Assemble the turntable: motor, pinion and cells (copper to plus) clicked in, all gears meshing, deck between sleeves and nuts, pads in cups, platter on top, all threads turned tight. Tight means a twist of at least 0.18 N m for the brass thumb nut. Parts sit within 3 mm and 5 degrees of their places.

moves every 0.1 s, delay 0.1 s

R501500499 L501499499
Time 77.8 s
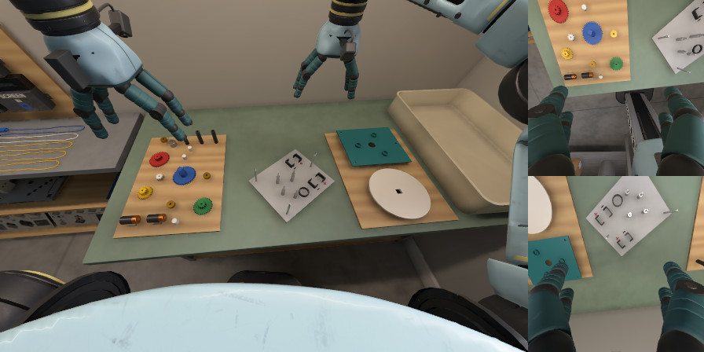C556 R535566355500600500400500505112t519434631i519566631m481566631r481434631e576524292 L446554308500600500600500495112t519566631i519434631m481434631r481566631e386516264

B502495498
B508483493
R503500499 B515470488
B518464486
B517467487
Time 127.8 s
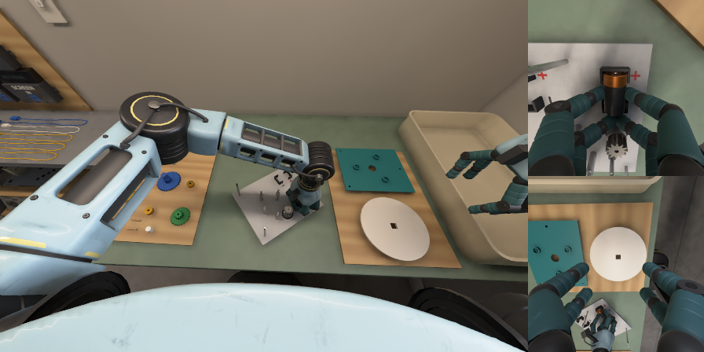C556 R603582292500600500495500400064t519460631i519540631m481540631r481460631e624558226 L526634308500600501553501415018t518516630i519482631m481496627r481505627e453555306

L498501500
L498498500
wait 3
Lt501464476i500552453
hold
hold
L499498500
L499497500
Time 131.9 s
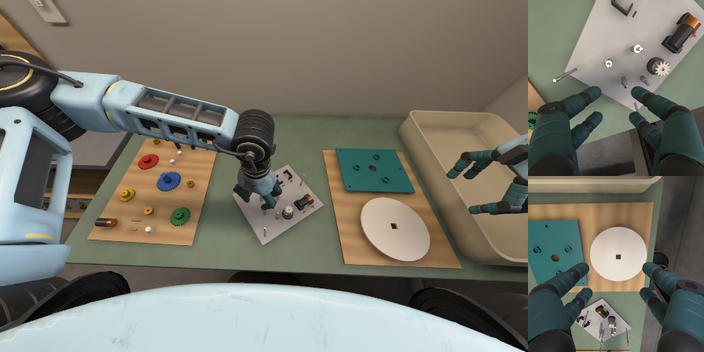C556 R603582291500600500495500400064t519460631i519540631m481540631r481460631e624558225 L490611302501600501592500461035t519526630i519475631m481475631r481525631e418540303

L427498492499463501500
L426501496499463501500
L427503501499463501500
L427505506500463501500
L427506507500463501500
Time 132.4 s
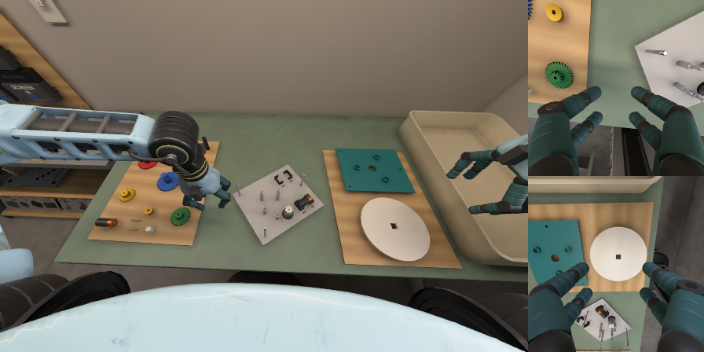C556 R603582291500600500495500400064t519460631i519540631m481540631r481460631e624558225 L459610301501600500599499515035t519526630i519475631m481475631r481525631e388541285

L426507506500463502500
L426508501499463502500
L426509495499463502500
L427511488500463501500
L428512482500463501500e494529424
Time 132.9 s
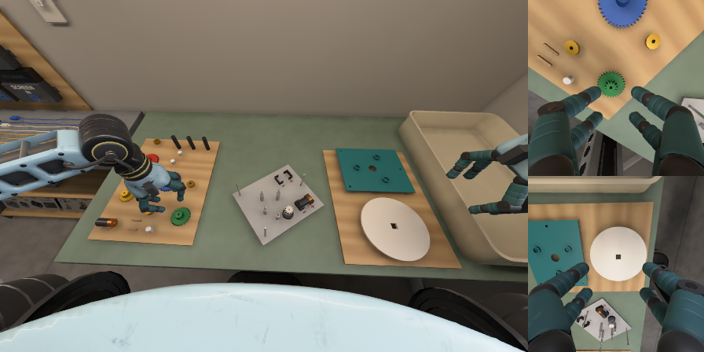C556 R603582292500600500495500400064t519460631i519540631m481540631r481460631e624558225 L428613303501600500577499564035t519526630i519475631m481475631r481525631e371552255

L429513479500464501500e502528428
L430514479500464501500e508524435
L430516482499464501500e511519448
L432517486499466502500
L440517491499471502500
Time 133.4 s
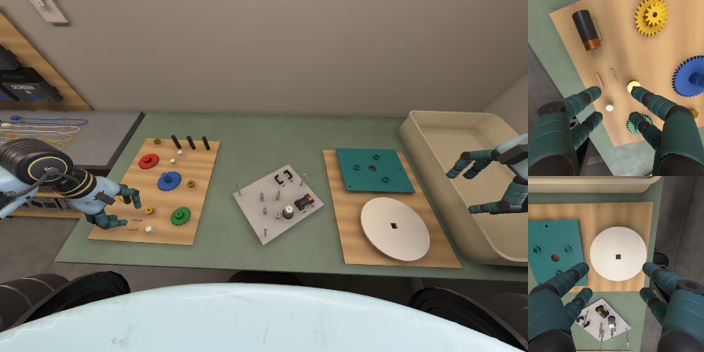C556 R603582292500600500495500400064t519460631i519540631m481540631r481460631e624558226 L398619296501600500533499594035t519526630i519475631m481475631r481525631e372563225

L453516494500478502500
L468513496500485501500
L483508498
hold
hold
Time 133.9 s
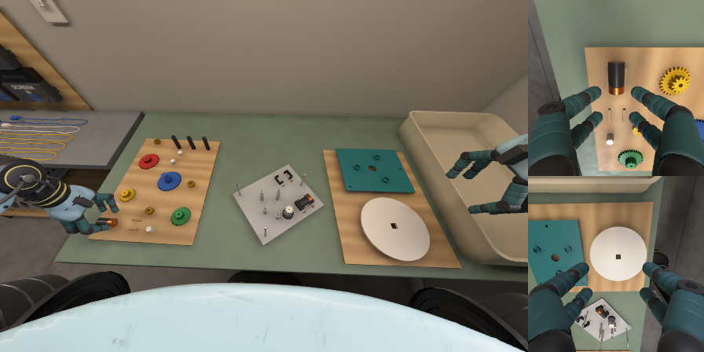C556 R603582292500600500495500400064t519460631i519540631m481540631r481460631e624558226 L382625294500600500507500600035t519526630i519475631m481475631r481525631e374565218

hold
hold
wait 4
L499503500
L498507500500499500500
L498512500e500503501
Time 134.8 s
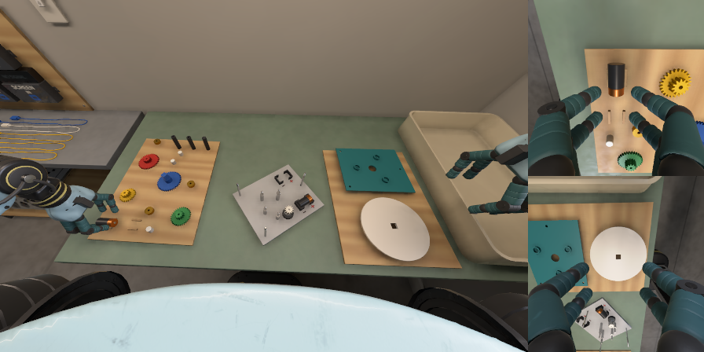C556 R603582292500600500495500400064t519460631i519540631m481540631r481460631e624558226 L382626294500600500507500600035t519526630i519475631m481475631r481525631e374564218

L499516499
L500518500
L500518499
L500514499t500497500i500506499m500505499r500494499
L500510499i500504500m500504500r500496500
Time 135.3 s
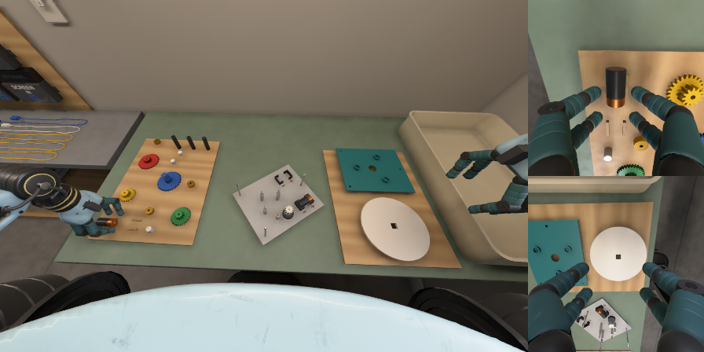C556 R603582292500600500495500400064t519460631i519540631m481540631r481460631e624558226 L382633294500600500506500600035t519526630i519475631m481475631r481525631e373565219

L500506499t500489500i500510500m500511500r500489500
Lt500498500i500503500m500503500r500497500
Lt500494498i500511497m500510497r500490497
Lt500491496i500517493m500514494r500485494
Lt500489496i500518493m500515494r500484494
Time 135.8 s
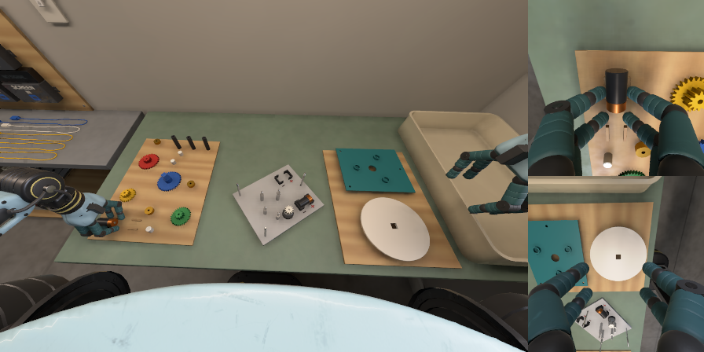C556 R603582292500600500495500400064t519460631i519540631m481540631r481460631e624558226 L382635294500600500506500600022t519519630i519482631m481485629r481515629e373564220

L500498500t500488496i500518493m500512495r500488495
L504492501i500518493m500507498r500494498
L510484503500499500500m500506498
L525479508500497500500e497500509
L542477513500495500500e494498521
